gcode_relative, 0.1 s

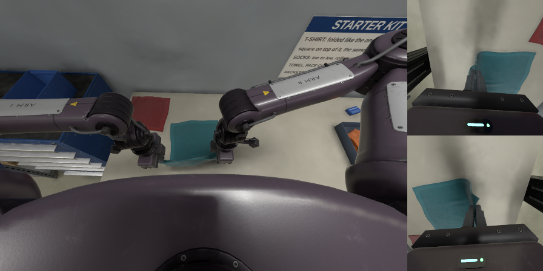R 292 -63 190, 0 5 -100, -100 -3 0, 5. L 277 170 191, 0 -9 -100, 100 3 0, 3. Base. Head 0 63. Camera 117 1 713, 45 0 -89, 0 -100 0

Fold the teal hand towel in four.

T1 G91 G1 X11.5 Y0.2 Z-0.4 A0.0 B0.2 C0.3 S2.7
T2 G91 G1 X11.4 Y0.4 Z-0.4 A0.0 B0.3 C0.2 S0.9
